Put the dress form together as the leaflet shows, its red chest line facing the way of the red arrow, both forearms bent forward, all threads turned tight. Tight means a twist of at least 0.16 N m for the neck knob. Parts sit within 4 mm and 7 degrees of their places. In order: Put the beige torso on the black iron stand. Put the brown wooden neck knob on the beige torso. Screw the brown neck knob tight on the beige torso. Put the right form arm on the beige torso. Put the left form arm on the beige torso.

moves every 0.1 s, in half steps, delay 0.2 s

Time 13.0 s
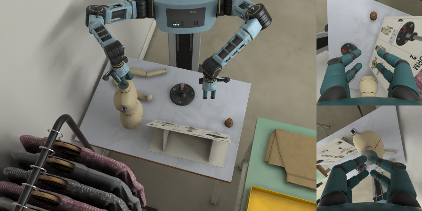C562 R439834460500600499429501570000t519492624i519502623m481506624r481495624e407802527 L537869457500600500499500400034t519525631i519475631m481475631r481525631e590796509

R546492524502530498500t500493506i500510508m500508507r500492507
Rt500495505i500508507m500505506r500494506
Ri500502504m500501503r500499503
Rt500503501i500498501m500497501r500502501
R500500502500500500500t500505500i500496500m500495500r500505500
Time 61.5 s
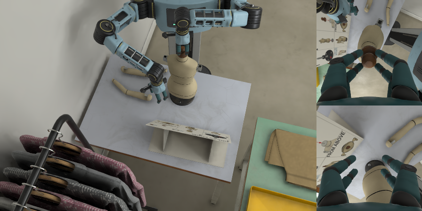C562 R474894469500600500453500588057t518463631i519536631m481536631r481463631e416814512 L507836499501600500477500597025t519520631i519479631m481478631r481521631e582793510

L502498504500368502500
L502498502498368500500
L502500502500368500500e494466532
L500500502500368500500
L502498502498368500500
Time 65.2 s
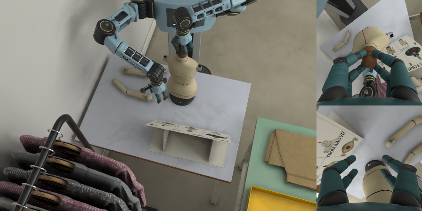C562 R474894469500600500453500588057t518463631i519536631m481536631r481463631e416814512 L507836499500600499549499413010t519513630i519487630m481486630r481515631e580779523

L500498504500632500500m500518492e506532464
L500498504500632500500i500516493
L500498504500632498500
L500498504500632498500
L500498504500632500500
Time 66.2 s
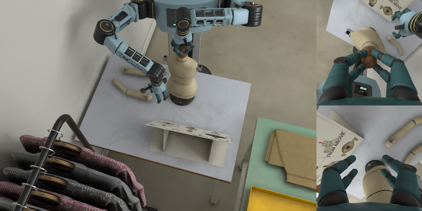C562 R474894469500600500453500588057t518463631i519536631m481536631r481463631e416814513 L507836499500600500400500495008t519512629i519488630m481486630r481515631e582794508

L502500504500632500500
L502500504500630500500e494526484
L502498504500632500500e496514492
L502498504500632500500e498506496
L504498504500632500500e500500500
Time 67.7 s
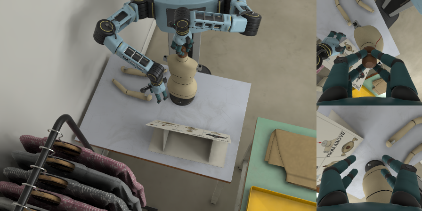C562 R474894469500600500453500588057t518463631i519536631m481536631r481463631e416814513 L507836499500600500579500561007t519512629i519488630m481486630r481515631e581800504

Lt500499500i500503499m500503499r500496499
Lt500500499i500499500m500499500r500501500
L502500504500498500500t500502500i500497500m500497500r500503500
L502500504500490500500t500504500i500496500m500496500r500504500
L502500502500454500500t500503500
L504500502500412500500e506476514
L502498502500382502500
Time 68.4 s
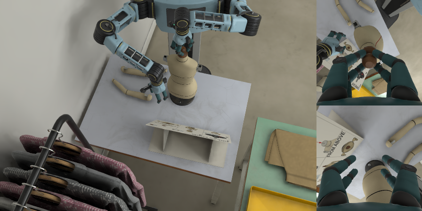C562 R474894469500600500453500588057t518463631i519536631m481536631r481463631e416814513 L507836499500600500576500565015t519515630i519484630m481482631r481519631e581800505

L502498504498372502500i500499500
L502498504498370502500i500499500e504468524
L502498502500370500500
L502498502500370500500
L502498502500370500500e500466528
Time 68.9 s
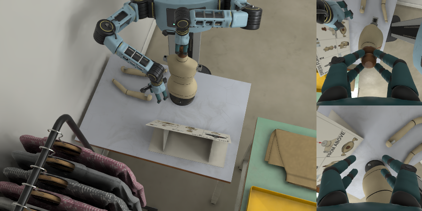C562 R474894469500600500453500588057t518463631i519536631m481536631r481463631e416814512 L507836499500600500496500600018t519516629i519482630m481481631r481520631e582793510

L502500504498370500500t500501501i500499500m500499500
L502498504498370502500
L502498504498372502500t500502501i500499500e498466532
L502498502500372502500i500499500
L502500502500370500500
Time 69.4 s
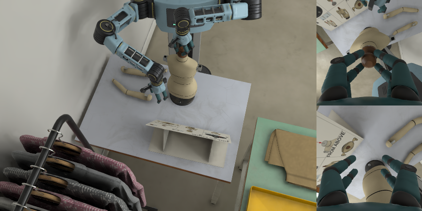C562 R474894469500600500453500588057t518463631i519536631m481536631r481463631e416814512 L507836499500600500413500550020t519517630i519481631m481480631r481520631e581785516

L502500502500370500500t500502500i500499500e488466538
L502498502500370500500
L502498502498370500500m500499500
L502498502500370500500t499501501e480470542
L502498502500370500500i500499501
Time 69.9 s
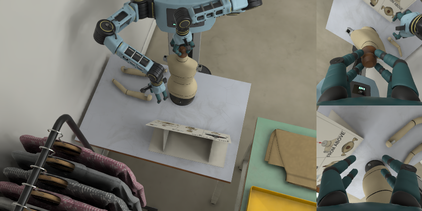C562 R474894469500600500453500588057t518463631i519536631m481536631r481463631e416814512 L507836499500600500411500453023t519520630i519480631m481480631r481520631e579778525

L502498502500370500500e486484524
L502498502498370500500e494494508
L502500502500370500500e498502498
L502500502500372500500e498502498
L502500502500370500500e500504494
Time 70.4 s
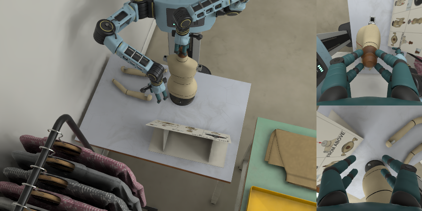C562 R474894469500600500453500588057t518463631i519536631m481536631r481463631e416814512 L507836499500600500493500400025t518521631i519479631m481479631r481520631e577774530

L502498504500370500500e498500498
L502500504500370500500e498500500
L502500502500378500500e500502498
L502500502500416500500
L502498502500458500500
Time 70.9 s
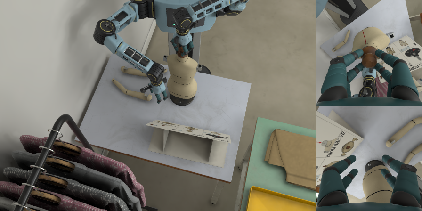C562 R474894469500600500453500588057t518463631i519536631m481536631r481463631e416814512 L507836499500600500580500440025t518521631i519479632m481479631r481520631e577774530

hold
hold
hold
Lt500494500i500506500m500505500r500495500
hold
Lt500494500i500506500m500505500r500495500
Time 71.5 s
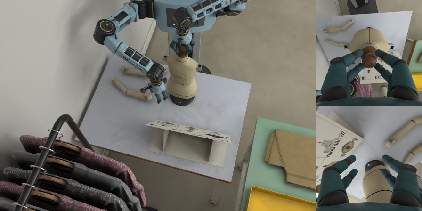C562 R474894469500600500453500588057t518463631i519536631m481536631r481463631e416814512 L507836499501600500594500465025t518521631i519479632m481479631r481520631e576774530

L500500502500502500500t500494500i500506500m500505500r500494500
Lt500498499i500502499m500501499r500498499
L502500502500510500500t500490495i500516493m500515494r500484493
L502500504500546500500t500481490i500529484m500528485r500471484
L502500504500590500500t500475486i500537475m500537477r500463476
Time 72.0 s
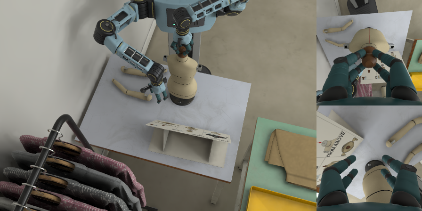C562 R474894469500600500453500588057t518463631i519536631m481536631r481463631e416814512 L507836499501600500593499464013t518514632i519485632m481483631r481516632e576774530

L500498502500618500500t500478488i500533478r500463476
L502498502500628500500
L502498502500630500500t499481489i500531479m500534478
L502498502500632500500r500464477
L500498502500632500500
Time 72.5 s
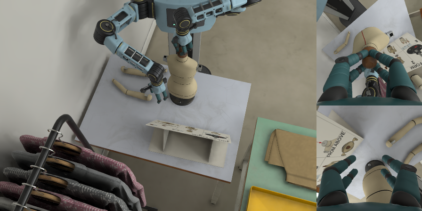C562 R474894469500600500453500588057t518463631i519536631m481536631r481463631e416814513 L507837499500600500544499410000t520504627i519491629m481487630r481515631e580780522

L500498504500630498500
L500498504500630498500e500532466
L500498504500630498500
L500498504500632498500
L500498504500632498500
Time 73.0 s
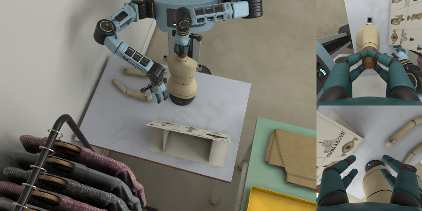C562 R474894469500600500453500588057t518463631i519536631m481536631r481463631e416814512 L507837499500600500447500415000t520504627i519491629m481487630r481515631e582788513

L500498504500632498500
L500498504500630500500e496530478
L502498504500630500500
L502498504498630500500
L502498504498632500500
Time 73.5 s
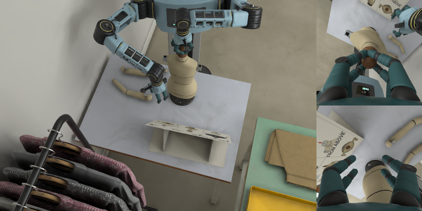C562 R474894469500600500453500588057t518463631i519536631m481536631r481463631e416814513 L507837499500600501400500501000t520504626i519491629m481487630r481515631e582796507

L502498504498632500500
L502498504500632500500e496514492
L502498504500626500500
L502498504500602500500e502498502
L504498504500576502500e504490506
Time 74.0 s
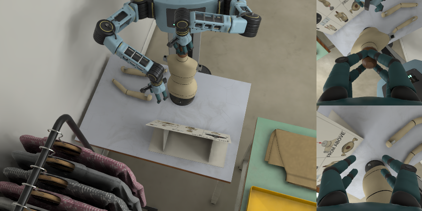C562 R474894469500600500453500588057t518463631i519536631m481536631r481463631e416814513 L507837499501600500448500585000t520504626i519491629m481487630r481515631e580801504

L504498504500556502500
L504498504498550502500
L502498504498548502500
L502498504500548502500e500508496
L502498504500548500500e500496502
